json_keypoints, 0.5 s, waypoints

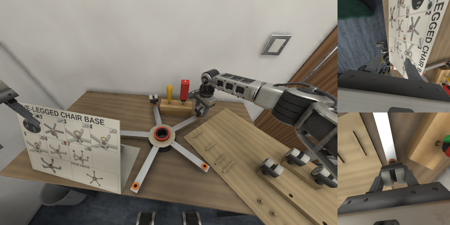R 570 -181 74, 1 0 -100, 84 54 1, 49. L 272 362 307, -1 -1 -100, 91 -40 0, 62. Base. Head 0 46. Camera 121 0 529, 69 0 -72, 0 -100 0
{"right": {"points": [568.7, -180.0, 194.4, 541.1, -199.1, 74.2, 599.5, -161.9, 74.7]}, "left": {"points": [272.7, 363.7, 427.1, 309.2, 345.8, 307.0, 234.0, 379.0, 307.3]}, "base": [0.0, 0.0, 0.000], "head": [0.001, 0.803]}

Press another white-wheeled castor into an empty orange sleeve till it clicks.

{"right": {"points": [569.3, -180.5, 196.2, 535.2, -203.4, 75.9, 606.6, -158.7, 76.6]}, "left": {"points": [272.5, 363.6, 426.8, 309.0, 345.8, 306.6, 233.8, 379.0, 307.0]}, "base": [-0.1, 0.0, 0.000]}
